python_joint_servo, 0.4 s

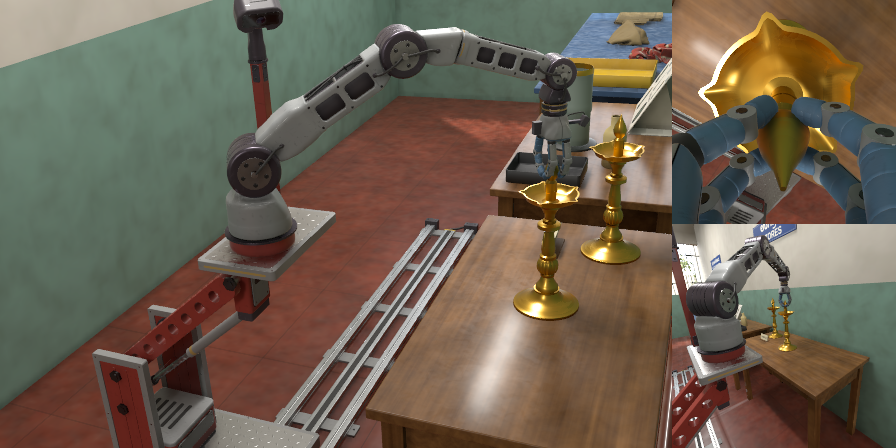R joints -32 52 57 0 72 86, 819 382 1118, 0 -1 -100, 59 -81 1, 8, tips 21 -11 145, 18 13 145, -18 10 145, -18 -11 145. Torso joints 540. Base. Camera 1136 -1491 1844, -40 82 -41, 91 41 -7
arm.servo_j([-0.556, 0.903, 0.996, -0.007, 1.248, 1.498])
arm.gripper.move(0.008)
arm.move_thumb(0.021, -0.011, 0.145)
arm.move_index(0.018, 0.013, 0.145)
arm.move_middle(-0.018, 0.010, 0.145)
arm.move_ring(-0.018, -0.011, 0.145)
torso.move(0.540)
base.move(0.000, 0.000, 0.000)

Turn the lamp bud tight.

arm.servo_j([-0.554, 0.902, 0.997, 0.002, 1.247, 1.583])
arm.gripper.move(0.000)
arm.move_thumb(0.019, 0.005, 0.137)
arm.move_index(0.018, -0.014, 0.131)
arm.move_middle(-0.018, -0.014, 0.132)
arm.move_ring(-0.018, 0.014, 0.132)
